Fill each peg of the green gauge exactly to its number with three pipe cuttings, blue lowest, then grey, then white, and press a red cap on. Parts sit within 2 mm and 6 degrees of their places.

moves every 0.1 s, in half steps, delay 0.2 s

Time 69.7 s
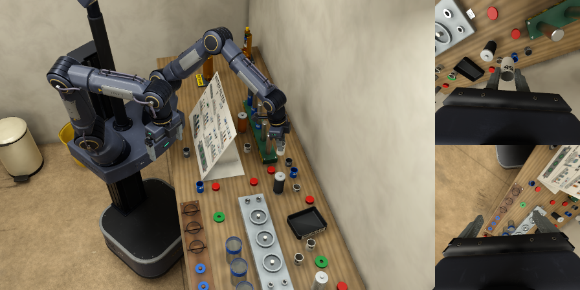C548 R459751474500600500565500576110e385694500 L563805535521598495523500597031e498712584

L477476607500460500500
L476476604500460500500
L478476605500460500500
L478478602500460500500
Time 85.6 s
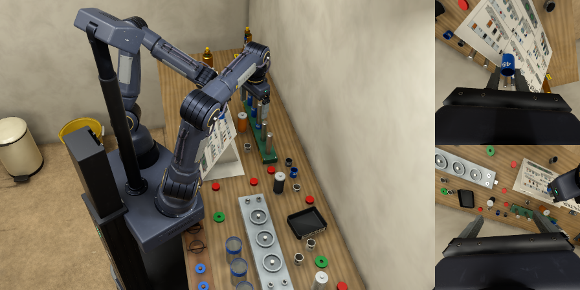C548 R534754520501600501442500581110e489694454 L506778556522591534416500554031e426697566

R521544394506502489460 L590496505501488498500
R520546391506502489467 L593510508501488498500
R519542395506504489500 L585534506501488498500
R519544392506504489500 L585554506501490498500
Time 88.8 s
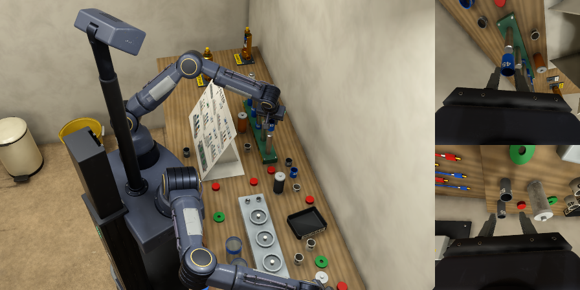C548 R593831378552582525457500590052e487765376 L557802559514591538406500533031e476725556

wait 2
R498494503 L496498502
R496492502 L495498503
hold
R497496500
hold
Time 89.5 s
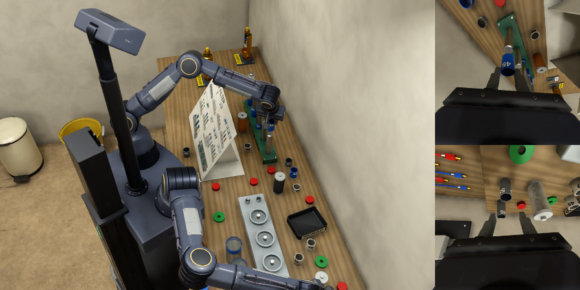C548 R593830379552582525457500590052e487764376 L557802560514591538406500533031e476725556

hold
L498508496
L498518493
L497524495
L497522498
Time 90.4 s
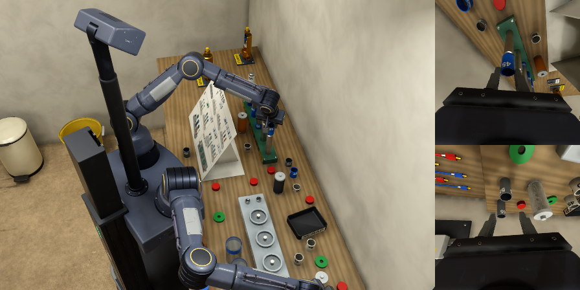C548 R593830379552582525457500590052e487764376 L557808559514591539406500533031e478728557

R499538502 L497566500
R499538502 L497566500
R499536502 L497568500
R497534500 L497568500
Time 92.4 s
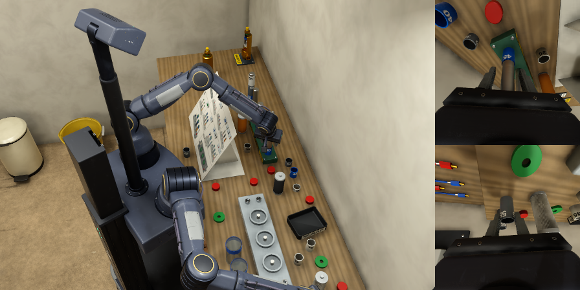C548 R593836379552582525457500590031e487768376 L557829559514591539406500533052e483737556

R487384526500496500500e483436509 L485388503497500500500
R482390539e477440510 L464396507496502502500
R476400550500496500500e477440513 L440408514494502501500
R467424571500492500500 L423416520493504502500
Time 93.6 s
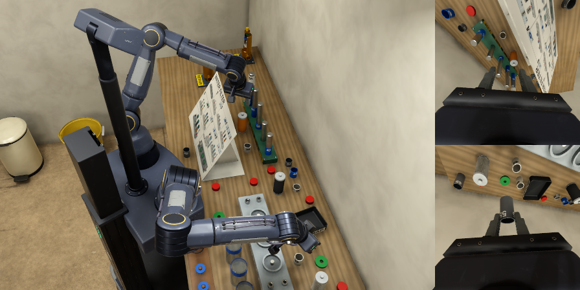C548 R575796422548582532444501583031e472732385 L520780568512596526409501540052e439703571

R450480608500490500500e491466524 L388474526491506505500
R450480605501490498500e494464526 L389474527489506507500
R449480610502488501500 L389474527488506506500
R450480608502488501500 L389474527489506504500
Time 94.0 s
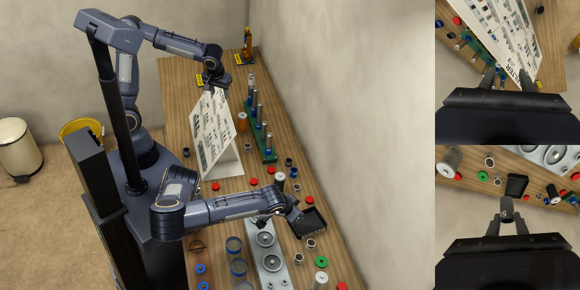C548 R564792447545582535438501578031e470724391 L494774574509598518411500545052e416698571

R451480607500488500500 L389474527491506505500
R450480608500488500500 L388474526491506508500
R450480608500490500500e515468535 L389474527489504507500
R453480608503490500500e521468537 L389474527489506507500
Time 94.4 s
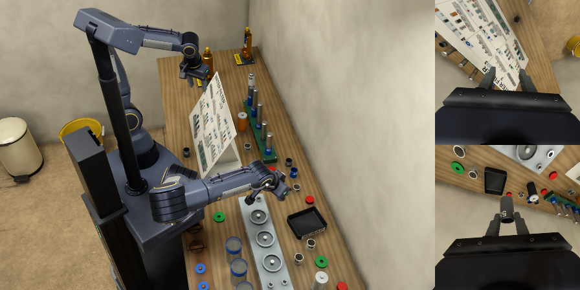C548 R555789466542582538432501574031e472715399 L475770579507599512412500548052e395696564

R456480610503488500500e529466544 L388474529491506505500
R462480613500488500500e538460555 L389474527492506507500
R466480614500488500500e540460565 L392476527491506508500
R474480617500488500500 L403476525492506507500
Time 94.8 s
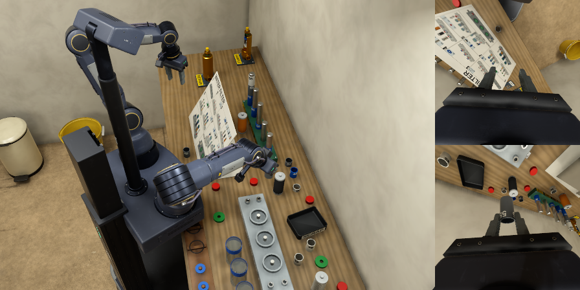C548 R546785488540582541427501569031e477708408 L453765584504600505415501552052e378698552

R480480615503488500500 L423480520493504505500
R489480617502490501500 L454488512
R496480617502490501500
R502482616500490500500 L499500502
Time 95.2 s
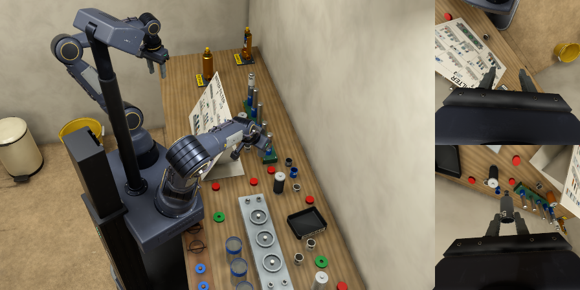C548 R542781512536582544422500563031e485699426 L437761588501600500416501555052e372701544

R504484618501488498500
R502492616501488498500
R502500614501490498500
R500504615501490498500 L498498499
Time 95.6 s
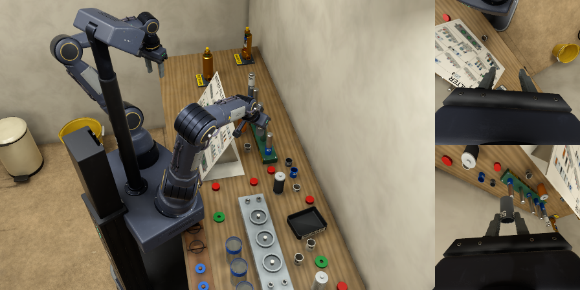C548 R543779536532582546418500557031e488694450 L437761588500600500416500555052e372701544

R500504615502488501500
R502504614502488501500
R503506612500490500500
R502506614501490498500
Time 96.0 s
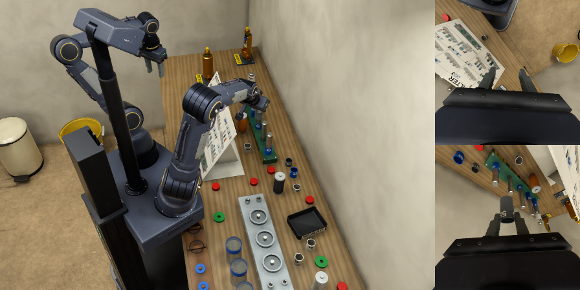C548 R543780561528583549413500550031e493696471 L437761588500600500416500554052e372701544

R500508615501490498500
R502508614503490500500
R503508615503490500500
R503508612500490500500
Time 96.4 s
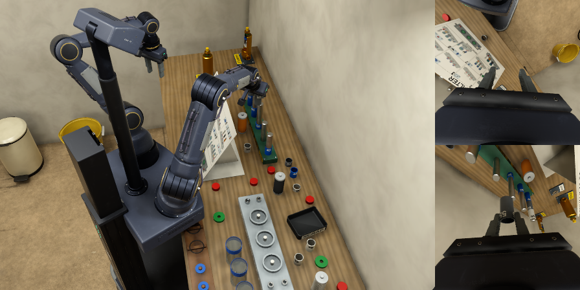C548 R544782585525582551410500544031e497703490 L437761588500600500416500554052e372701544

R500510615500488500500
R501516605501490498500
R502522594503492500500
R502532578503492500500
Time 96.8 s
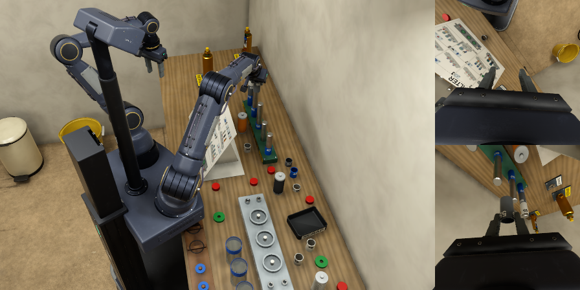C548 R544785608521583552407500537031e501716508 L437761589500600500416500554052e372701544

R503536561
R501524534501496498500
hold
R501496496
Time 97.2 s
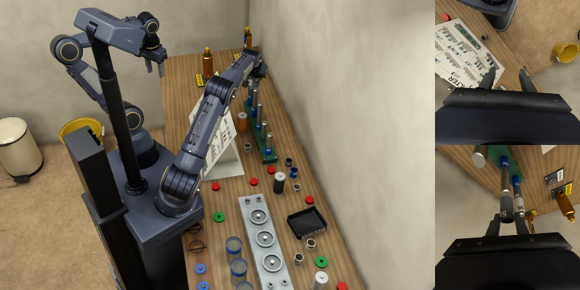C548 R544792622519582553406500533031e503728519 L437761589500600500416500554052e371701544

hold
hold
hold
L501500496
R499500494
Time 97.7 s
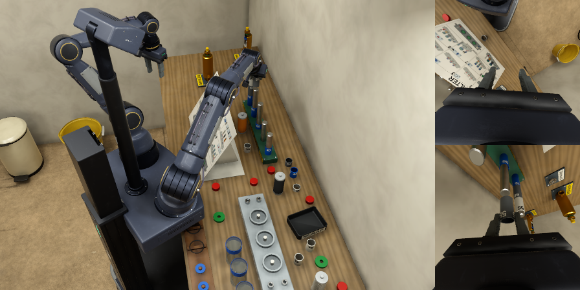C548 R545792622519582554406500533031e503728519 L437761588500600500416500554052e371701544

L501498496
hold
hold
hold
R505504507
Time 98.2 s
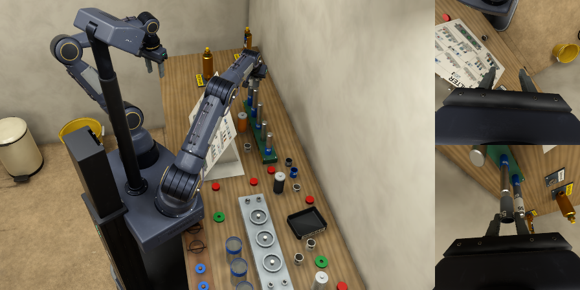C548 R545792621519582554406500533031e503728519 L437761588500600500416500554052e372701544

R512512514502502501500
R510520513
R505522507503500500500
R500522500
R500528497
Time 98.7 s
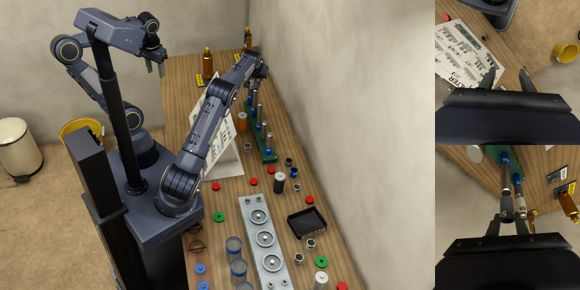C548 R546796624519582554406500533031e505733521 L437761588500600500416500554052e372701544

R500536497
R500556497
R498574496
R499582492
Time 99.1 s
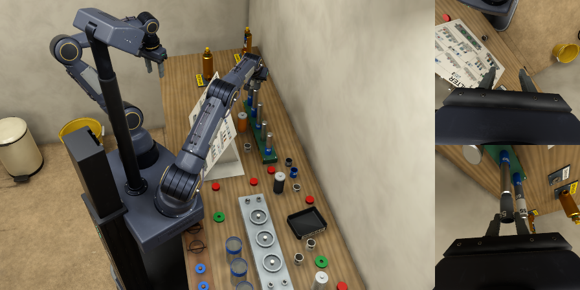C548 R547797625520580557406500534032e505733522 L437761588501600500416500554052e372700544

R499568489
R497552488494500501521 L501498496
R497546485
hold
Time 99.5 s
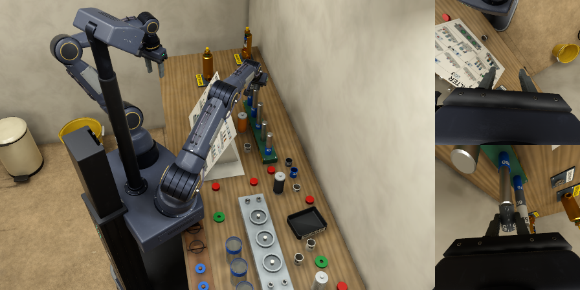C548 R547805626520579558406499533031e506736523 L437761588500600500416500554052e372701545

hold
hold
hold
hold
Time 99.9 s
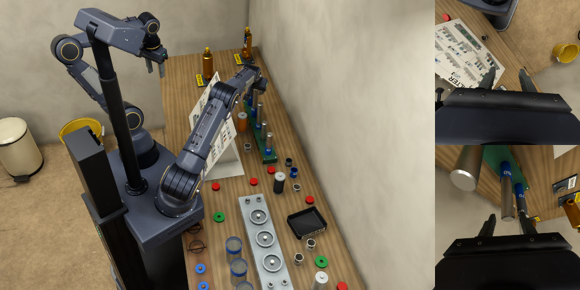C548 R547811624519582554406500533052e506738524 L437761588500600500416500554052e372701544

hold
R500500497
hold
hold
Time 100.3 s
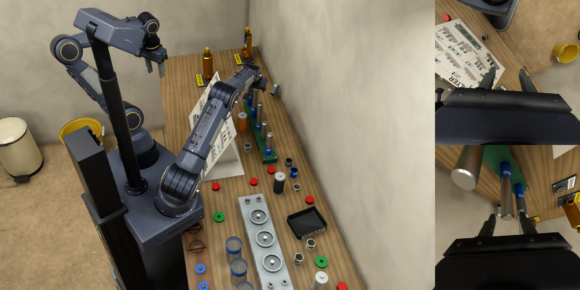C548 R546811624519582554406500533052e506738524 L437761588500600500416500554052e372701544

hold
hold
hold
hold
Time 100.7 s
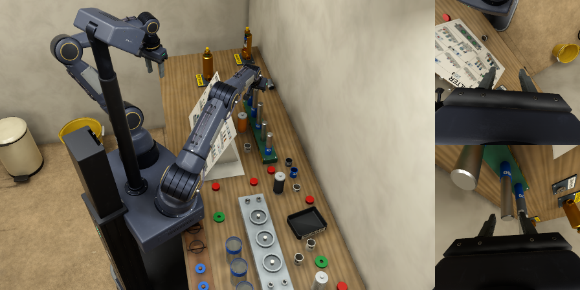C548 R546811624519582554406500533052e506738524 L437761588500600500416500554052e372701544

hold
hold
hold
hold
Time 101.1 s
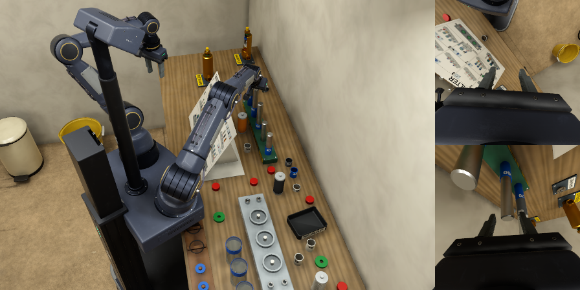C548 R546811624519582554406500533052e506738524 L437761588500600500416500554052e372701544

hold
hold
hold
R500470497
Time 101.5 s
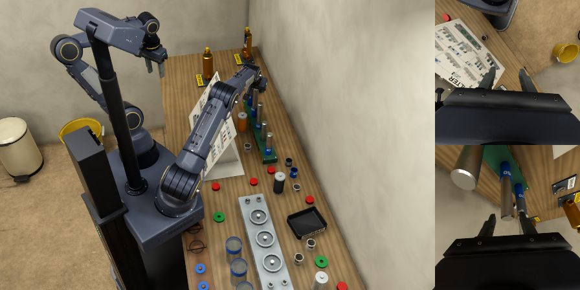C548 R546811624519582554406500533052e506738524 L437761588500600500416500554052e372701544

R501442496500500503500
R506422482499500502500
R513430462496500502500
R524460435493500502500
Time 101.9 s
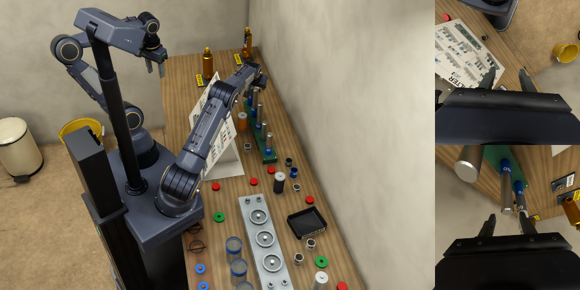C548 R547804624519582554406499533052e506734522 L437761588500600500416500554052e372701544

R534494409489500504500
R540514394488500506500
R540518394489500504500e524464447
R540520391488500503500
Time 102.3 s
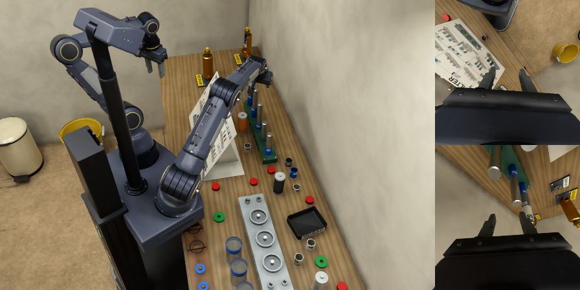C548 R552798610517585549406500533052e510725512 L437761588500600500416500554052e372701544

R540520391486500504500
R541522390486500504500
R542524393488500506500
R540524391488500506500
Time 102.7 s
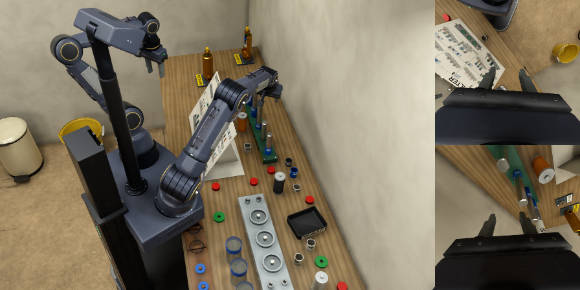C548 R560802589515590542406500533052e515719501 L437761588500600500416500554052e372701544

R539524396486500504500
R539526396488500503500
R538528397488500503500
R533540406489500504500
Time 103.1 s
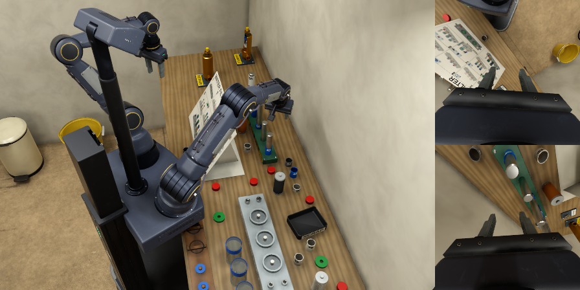C548 R568807567512593534406500533052e520717491 L437761588500600500416500554052e372701544

R528554423489500504500
R526570429490500503500
R526580429492500504500
R526584426493500502500
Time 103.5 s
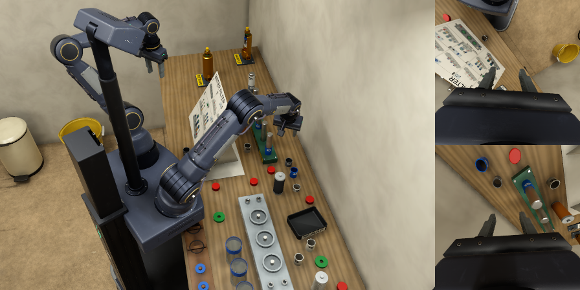C548 R576819548509596526406500533052e525719485 L437761588500600500416500554052e372701544

R525582430493500502500
R521572438493500502500
R517558452493500502500
R510532472
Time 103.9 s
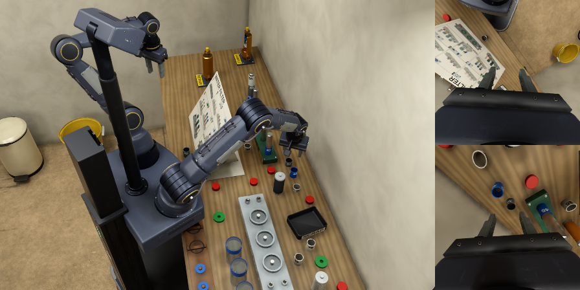C548 R581836534507597521406499533052e533726482 L437761588500600500416500554052e372701544

R503512487
hold
hold
hold
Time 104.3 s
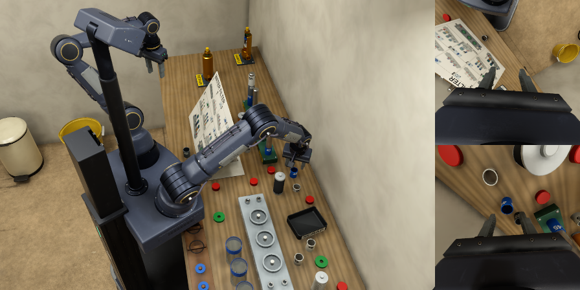C548 R582840530506598520406499533052e535729482 L437761588500600500416500554052e372701544

hold
hold
R499498502
hold
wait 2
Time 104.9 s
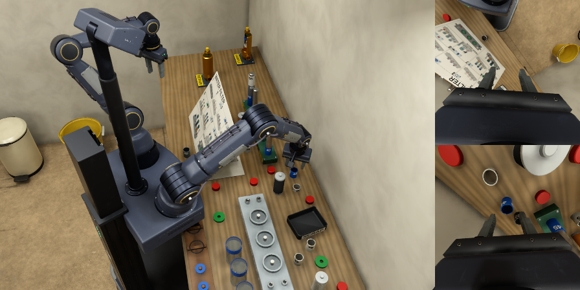C548 R582840530506598520406499533052e535729482 L437761588500600500416500554052e372701544

R498520499501500498500
R498540499
R498546499
R500534500
R498518499
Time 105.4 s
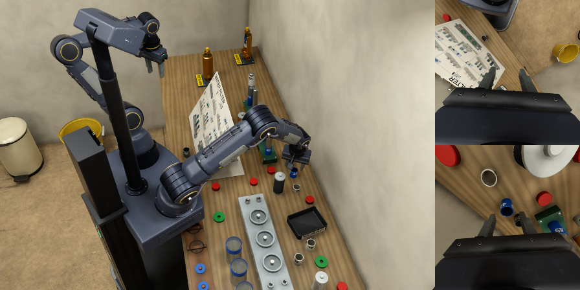C548 R582846530507598520406500533052e537732483 L437761588500600500416500554052e372701544

hold
hold
R500498497498500499460
R501498498498500499460
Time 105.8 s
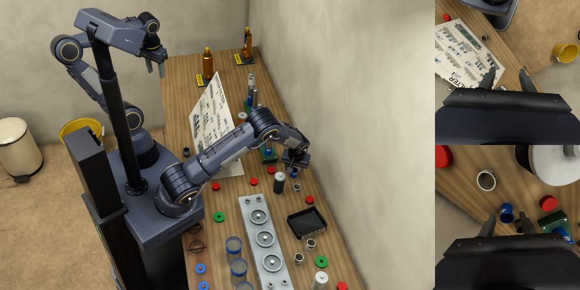C548 R582849530507598520406500533052e538734484 L437761588500600500416500554052e372701544

R500498500500500500460
hold
R498498499501500498463
hold
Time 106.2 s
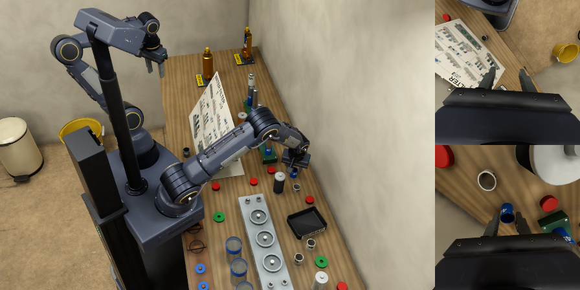C548 R583849530507598520406500533031e538734484 L437761588500600500416500554052e372701544

hold
hold
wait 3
R497472500
R493442505500500503500
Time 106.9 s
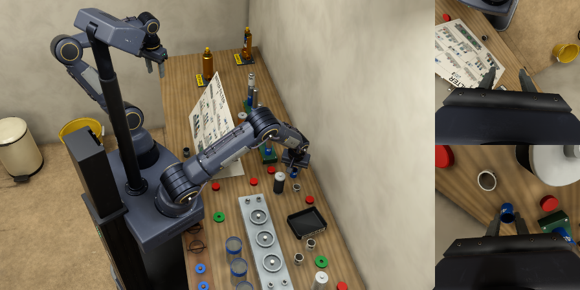C548 R583849530508598520406501533031e538734484 L437761588500600500416500554052e372701544

R485416522
R476410537
R469406552
R466408559e451456523
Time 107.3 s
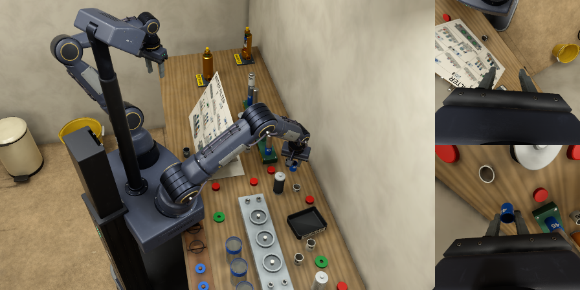C548 R580835534506598520406499533031e532726483 L437761588500600500416500554052e372701544

R462406564
R463410563
R464416561
R463424563
